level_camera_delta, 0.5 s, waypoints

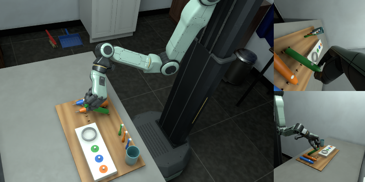R -96 876 667, -54 80 -28, 46 0 -89, 7, tips 20 37 148, 21 73 150, 8 54 77, -14 51 68. Camera 1836, 11 74 66, 99 -15 0

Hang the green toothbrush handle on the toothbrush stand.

R505422503498500503493t501512497i502488497m500500499r500500499
